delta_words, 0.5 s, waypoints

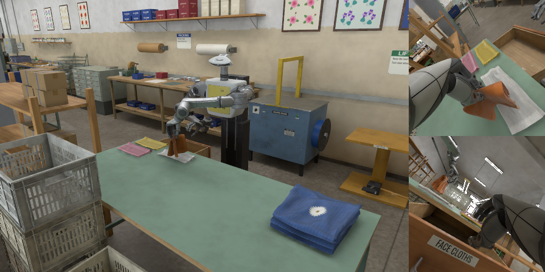R -120 774 2279, -52 61 -60, -40 -79 -46, 51, tips 13 17 134, 25 84 135, 6 84 135, -11 85 131. L -203 631 1782, 0 100 1, 77 0 -64, 4, tips 16 -35 135, 27 -53 135, 5 -56 137, -11 -52 131. Base. Camera 1600, 0 33 94, 100 1 0

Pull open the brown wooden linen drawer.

R left 68 up 24 near 69 tipaway 4 tipright 4 open 1t500500500i500500500m500500500r500500500 L right 0 close 4t505464485i492518492m500512493r500500500 B500500500
